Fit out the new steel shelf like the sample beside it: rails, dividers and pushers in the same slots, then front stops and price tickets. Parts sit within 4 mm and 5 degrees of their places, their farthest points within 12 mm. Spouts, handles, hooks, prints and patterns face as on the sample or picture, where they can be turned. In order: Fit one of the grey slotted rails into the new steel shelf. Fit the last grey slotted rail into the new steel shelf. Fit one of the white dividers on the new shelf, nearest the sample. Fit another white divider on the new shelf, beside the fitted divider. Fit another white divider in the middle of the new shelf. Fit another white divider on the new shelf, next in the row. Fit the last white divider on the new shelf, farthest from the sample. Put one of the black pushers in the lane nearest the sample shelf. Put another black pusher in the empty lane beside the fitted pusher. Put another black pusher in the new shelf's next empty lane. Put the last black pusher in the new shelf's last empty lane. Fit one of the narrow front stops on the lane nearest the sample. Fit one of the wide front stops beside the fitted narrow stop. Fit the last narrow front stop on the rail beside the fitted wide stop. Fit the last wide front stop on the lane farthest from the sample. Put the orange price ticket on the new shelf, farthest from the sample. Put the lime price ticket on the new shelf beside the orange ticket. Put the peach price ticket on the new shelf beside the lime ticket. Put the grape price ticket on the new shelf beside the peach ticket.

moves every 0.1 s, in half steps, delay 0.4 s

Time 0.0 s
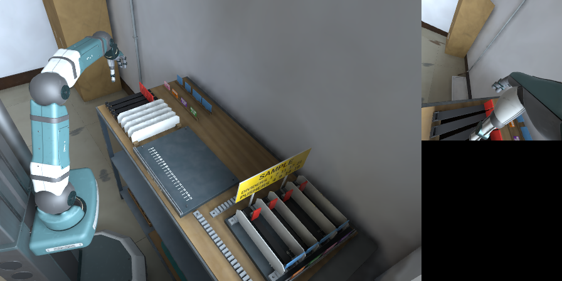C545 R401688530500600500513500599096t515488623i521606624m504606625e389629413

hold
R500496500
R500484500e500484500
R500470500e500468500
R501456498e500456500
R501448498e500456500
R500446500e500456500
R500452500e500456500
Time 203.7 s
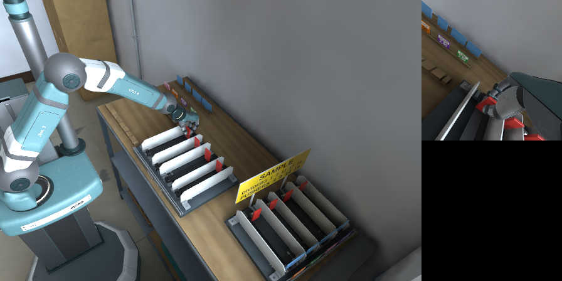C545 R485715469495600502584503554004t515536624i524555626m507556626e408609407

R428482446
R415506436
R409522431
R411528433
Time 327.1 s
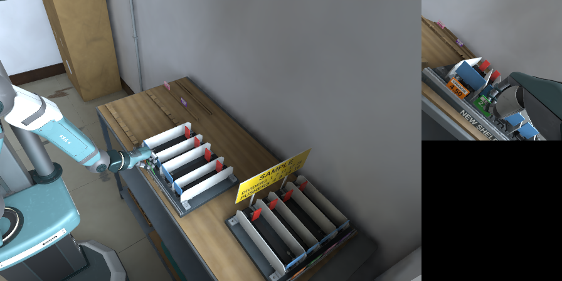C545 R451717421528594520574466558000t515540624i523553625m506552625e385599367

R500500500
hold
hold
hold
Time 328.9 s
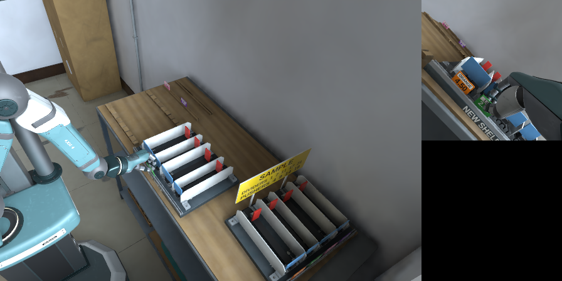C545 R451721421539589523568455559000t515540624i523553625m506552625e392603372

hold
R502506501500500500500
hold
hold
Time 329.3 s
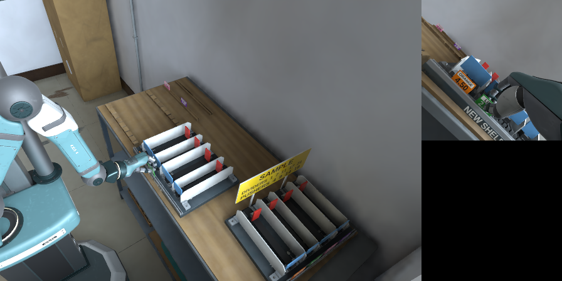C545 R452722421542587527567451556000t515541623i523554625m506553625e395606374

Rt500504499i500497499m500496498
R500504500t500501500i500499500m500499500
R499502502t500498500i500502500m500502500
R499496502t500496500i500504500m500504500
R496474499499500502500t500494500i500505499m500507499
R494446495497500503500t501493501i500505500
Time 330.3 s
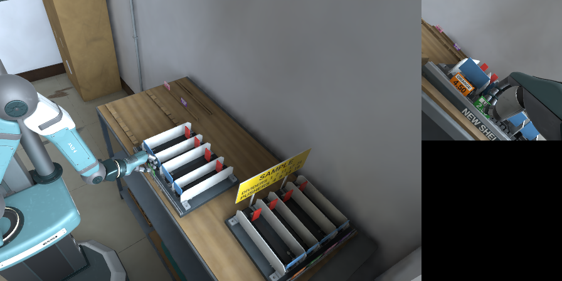C545 R451719421541587527567451556008t514536624i524559625m506559625e393604372

R589490567
R591496569
R589498567
R589500567
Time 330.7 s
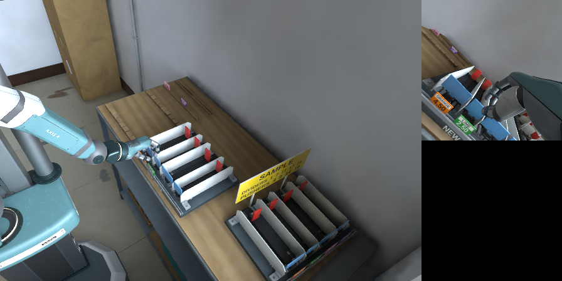C545 R455703423534592521570460559013t515533625i524561625m506561625e378595361

R591502569
R592500567
R592500567
R593504563
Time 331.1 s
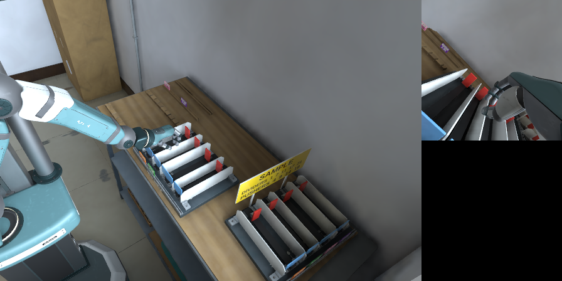C545 R474703438532593520571463559013t515533625i524561625m506561625e388601369

R598512554500500497500
R602520539497502495500
R606528522495502493500
R606536506495504493500
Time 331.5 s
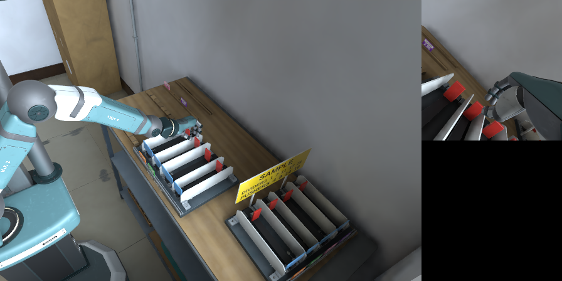C545 R493702452532593520571463559013t515533625i524561625m506561625e400611377

R604544492492504494500
R602546482492504494500
R589542482492502494500
R572536484495502493500
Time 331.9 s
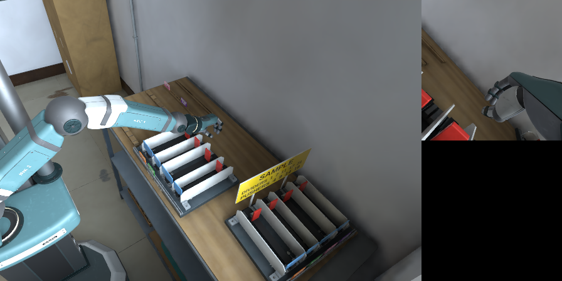C545 R517708458535592515571463560013t515533625i524561625m506561625e415631385

R542522490
R515508494500500497500
hold
hold
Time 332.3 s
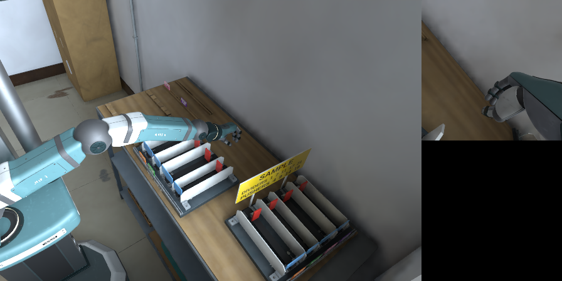C545 R534715456537592510571465561013t515533625i524561625m506561625e423646386

hold
hold
B498500500
B493500500
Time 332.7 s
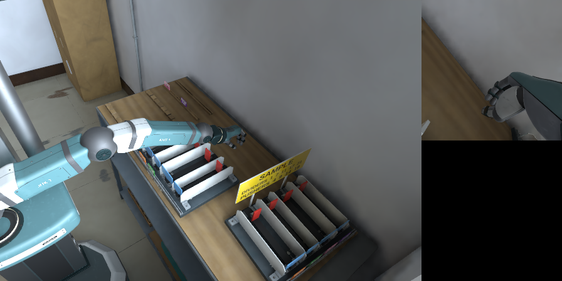C545 R537717455539592509571464561013t515533625i524561625m506561625e426653386

R500500500 B486500500
B477500500
B469500500
B462500500
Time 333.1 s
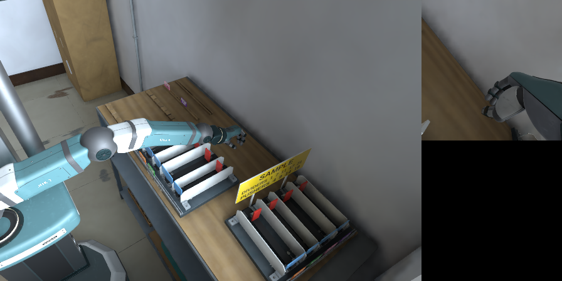C545 R537717455539592509571464561013t515533625i524561625m506561625e426653386

B456500500
B450500500
B444500500
B438500500
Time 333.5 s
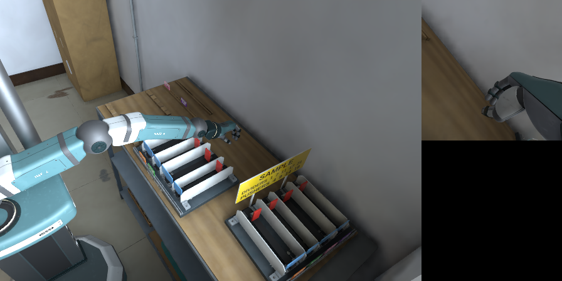C545 R530717465539592509571464561013t515533625i524561625m506561625e418653397

B434500500
B431500499
B429500499
B426500500
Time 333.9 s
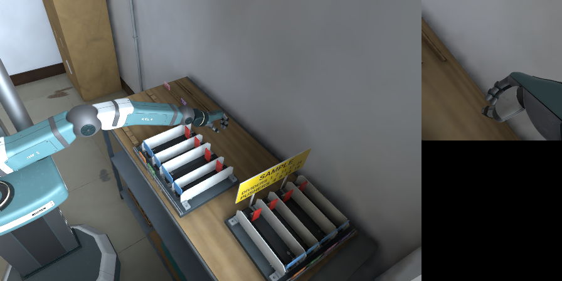C545 R516717483539592509571464561013t515533625i524561625m506561625e405653415

B425500500
B425500500
B426500500
B428500500
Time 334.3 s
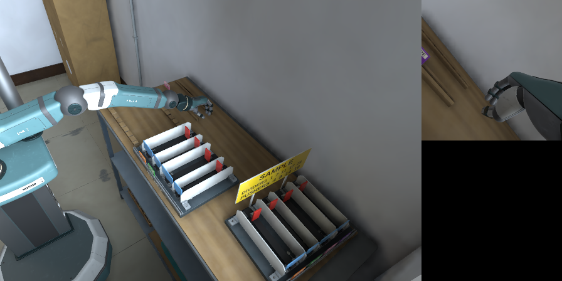C545 R501717503539592509571464560013t515533625i524561625m506561625e391653432

B430500500
B433500500
B437500500
B441500500
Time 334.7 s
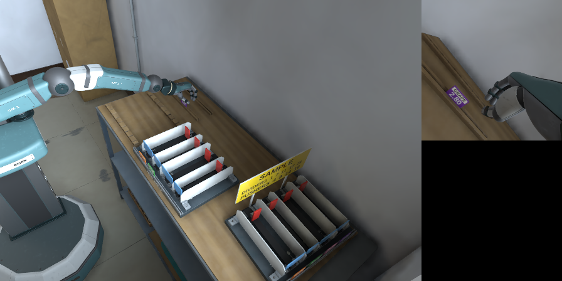C545 R479717531539592509571464561013t515533625i524561625m506561625e368653463

B447500500
B453500500
B460500500
B467500499
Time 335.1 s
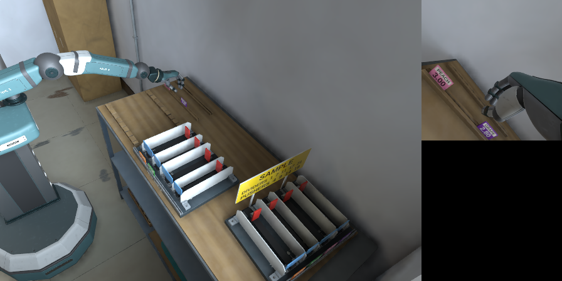C545 R463717552539592509571464561013t515533625i524561625m506561625e352653484

B474500500
B482500500
B490500500
hold
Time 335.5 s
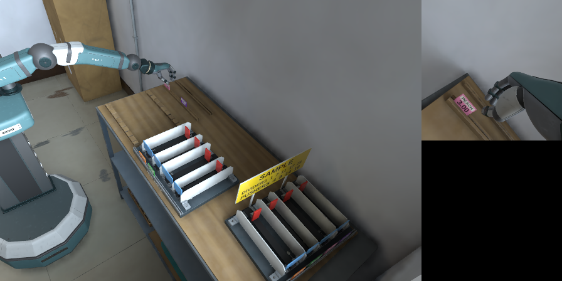C545 R453717566539592509571464560013t515533625i524561625m506561625e341653498

hold
hold
hold
hold
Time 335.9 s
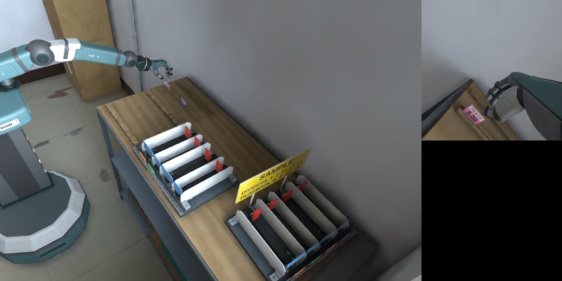C545 R450717570539592509571464560013t515533625i524561625m506561625e338653502

hold
hold
R500520497500500500500
R500538497
R501548498
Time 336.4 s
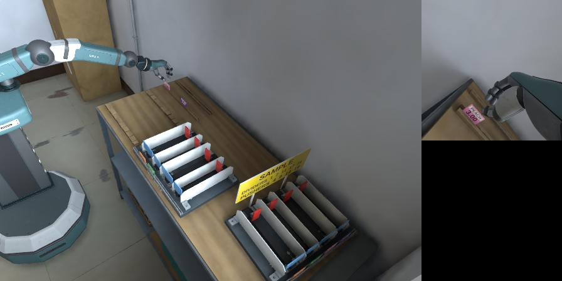C545 R450717570539592509571464560013t515533625i524561625m506561625e338653502

R501544498
R500526497
R498510499
hold
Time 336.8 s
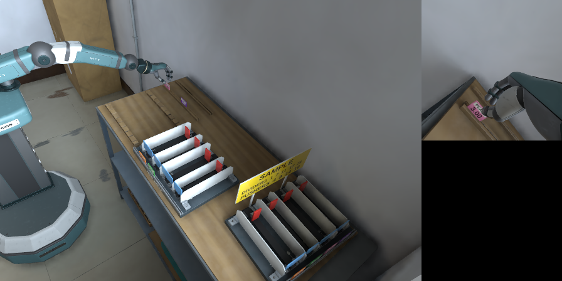C545 R450722570539592509571464560013t515533625i524561625m506561625e339655502

hold
hold
Rt500506500i500496500m500495500
hold
Rt500506500i500495500m500495500
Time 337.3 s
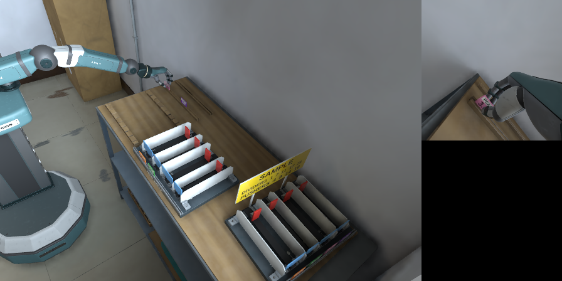C545 R450727570539592509571464560013t515533625i524561625m506561625e340659503

Rt500505500i500495500m500495500
Rt500505500i500495500m500495500
Rt500501500i500495500m500500499
Rt500507498i499498499m500498499
Rt501513495i499496498m500496497
